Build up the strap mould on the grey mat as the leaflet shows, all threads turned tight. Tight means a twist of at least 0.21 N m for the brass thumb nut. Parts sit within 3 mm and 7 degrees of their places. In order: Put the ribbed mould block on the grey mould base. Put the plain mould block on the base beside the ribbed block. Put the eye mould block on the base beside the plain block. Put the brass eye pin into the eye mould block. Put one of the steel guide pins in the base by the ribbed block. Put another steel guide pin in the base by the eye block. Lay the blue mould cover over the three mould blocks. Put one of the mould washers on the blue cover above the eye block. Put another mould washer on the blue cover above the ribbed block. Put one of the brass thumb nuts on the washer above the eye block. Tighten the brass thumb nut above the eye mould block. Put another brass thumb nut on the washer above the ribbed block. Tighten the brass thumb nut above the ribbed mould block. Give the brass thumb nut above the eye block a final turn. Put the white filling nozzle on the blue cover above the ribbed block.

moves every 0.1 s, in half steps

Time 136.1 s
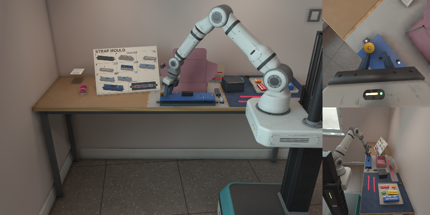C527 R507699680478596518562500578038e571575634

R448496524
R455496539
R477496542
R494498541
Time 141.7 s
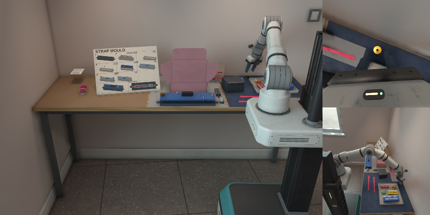C527 R659699777486594531591500541046e653596680

R494516502
hold
R500502500
hold
hold
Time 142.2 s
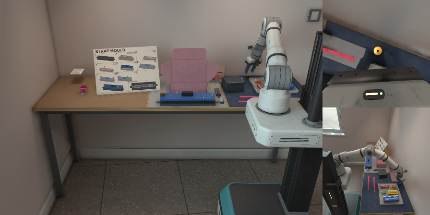C527 R658701777486594531591500541046e652597681

R502520506
R504538512
R503546513
R500534513
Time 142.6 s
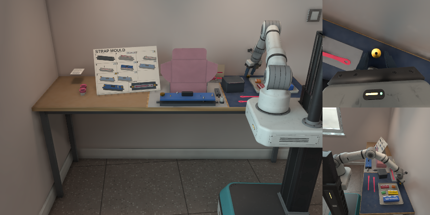C527 R659707779486594531591500541046e653603683

R496522508
R497516505
hold
R500504500
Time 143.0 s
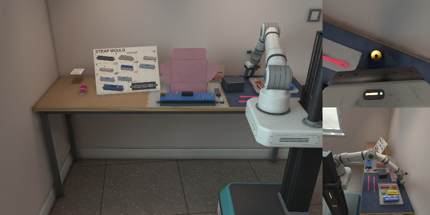C527 R658710780486594531591500541046e653606684

R501500502
hold
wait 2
R500500500500500500472
hold
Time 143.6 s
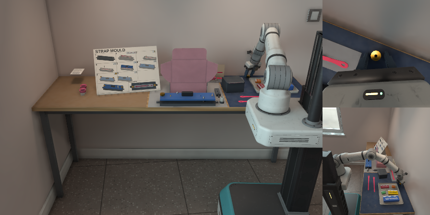C527 R659710780486594531591500541045e653607684

hold
hold
hold
hold
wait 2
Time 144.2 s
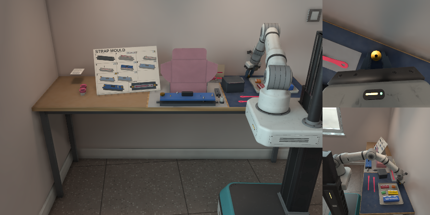C527 R659711780486594531591500541029e653607684

R497464497
R490430488500502500500
R469410461502506499500
R445424432499510498500
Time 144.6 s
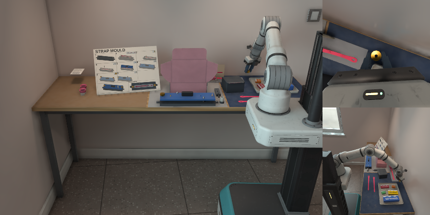C527 R655698775487594533592499539029e651596680

R427440410499514498500
R420454400498516501500
R419466393498516501500
R421472392498516501500
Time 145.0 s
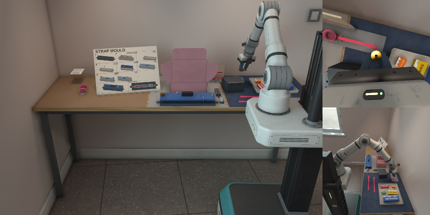C527 R639689756491594533596499529029e642575668

R424480389497518500500
R425486388498518501500
R430492384498518501500
R433498382500518500500
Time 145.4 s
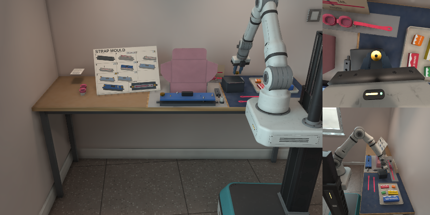C527 R624687733494594534599500516029e633562655

R437500387499516498500
R439502392500516500500
R442500403498516501500
R443500410498514501500
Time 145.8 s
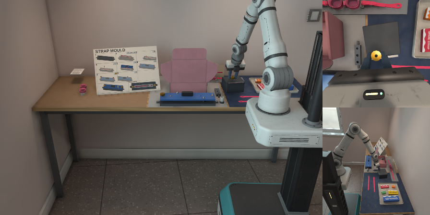C527 R612687713498594535600500506029e625554645

R441498417498514501500
R430496413500516500500
R419492409500518500500
R409490409500518500500
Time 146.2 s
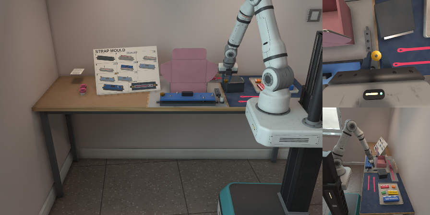C527 R597686695502594535600500496029e616550635

R404490413498518501500
R406494422498516501500
R416500431498514501500
R442516454
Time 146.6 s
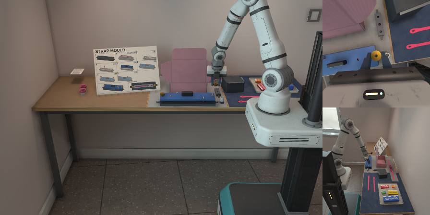C527 R579685680505594534599500486029e607549626

R468528477
R488528492
R495516497
hold
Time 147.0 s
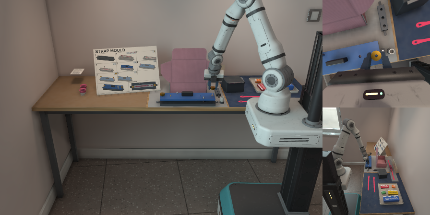C527 R576689678505594534599500485029e602551628

hold
hold
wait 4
R500502500
R500504500
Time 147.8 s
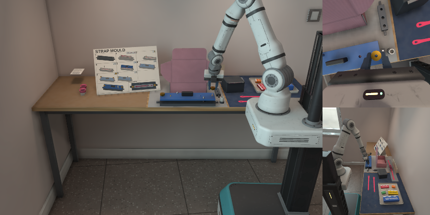C527 R576690678505594534599500485029e602551628

R501508502
R501508502
R500508500
R500508500502502499500
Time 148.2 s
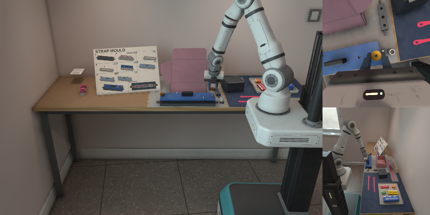C527 R576691679505594534599501485029e601552629

R500510500
R500510500
R500508500
R500508500
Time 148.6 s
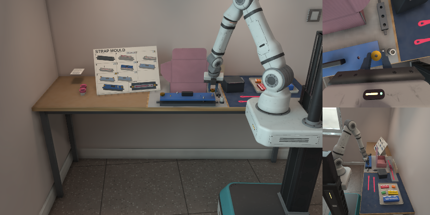C527 R576693679505594534599500484029e599553630

R500508500
R500510500
R500508500
R500508500
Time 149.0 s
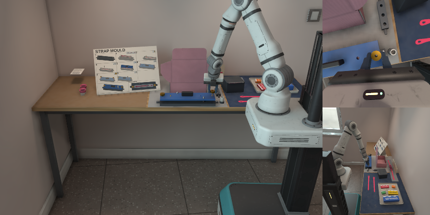C527 R576695679505594534599500484029e598555632

R500506500
R500506500
R500508500
R500510500
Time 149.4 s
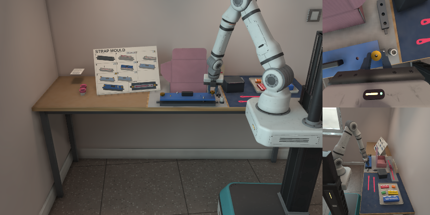C527 R576697679505594534599500484029e597555632

R500512500
R500510500
R500508500
hold
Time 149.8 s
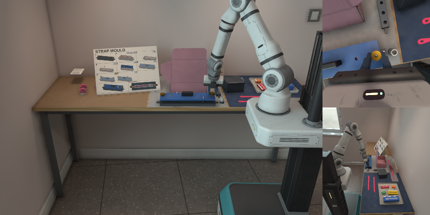C527 R576698679505594534599500484029e596557634

hold
R500500500
hold
hold
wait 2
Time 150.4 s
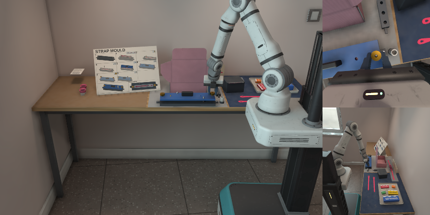C527 R576698679505594534599500484029e596557633

hold
R501500502500500500510
R501500502500500500509
hold
hold
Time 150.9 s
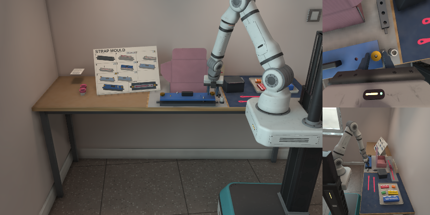C527 R576698679505594534599500484038e596557634

R505500509
R517498525
R529498533
R534498524
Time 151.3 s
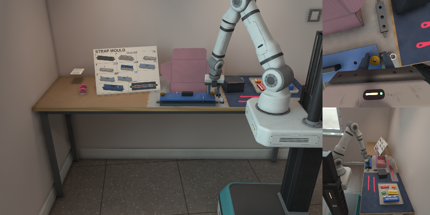C527 R578698683505594534599500484039e598557636

R539498504
R540500486
R529500472
R515502455
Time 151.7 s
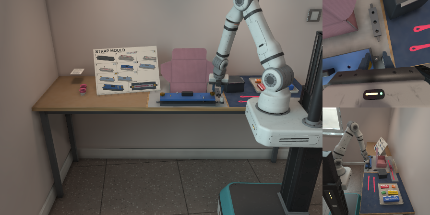C527 R585698683506593535599500483038e601556636

R499502442
R482502440
R470502460498496501500
R462502482
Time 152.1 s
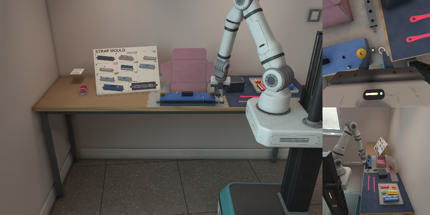C527 R586698674507594535599499483036e599554632

R453502499
R455502521
R470502539
R488498556
